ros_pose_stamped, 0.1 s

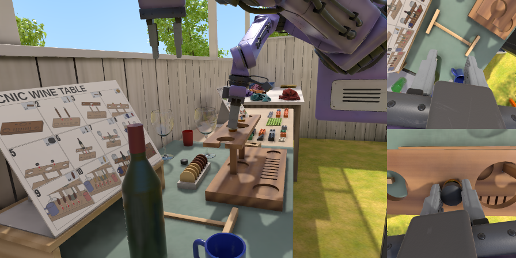R 385 29 969, 15 6 -99, 35 -94 0, 31. L 431 297 1189, 11 -18 -98, -87 -50 0, 42. Base. Camera 68 790 1153, 51 -83 -24, -86 -51 -5
right_pose: {position: {x: 0.3846, y: 0.0292, z: 0.9691}, orientation: {x: -0.981, y: -0.175, z: -0.082, w: 0.017}}
right_gripper: {position: 0.0307}
left_pose: {position: {x: 0.4311, y: 0.2973, z: 1.1890}, orientation: {x: 0.861, y: -0.498, z: 0.094, w: 0.053}}
left_gripper: {position: 0.0421}
base: {forward: 0.0000, left: 0.0000, turn_left: 0.000}

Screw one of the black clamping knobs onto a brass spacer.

right_pose: {position: {x: 0.3847, y: 0.0294, z: 0.9690}, orientation: {x: -0.989, y: -0.123, z: -0.083, w: 0.017}}
right_gripper: {position: 0.0207}
left_pose: {position: {x: 0.4313, y: 0.2976, z: 1.1888}, orientation: {x: 0.861, y: -0.498, z: 0.094, w: 0.053}}
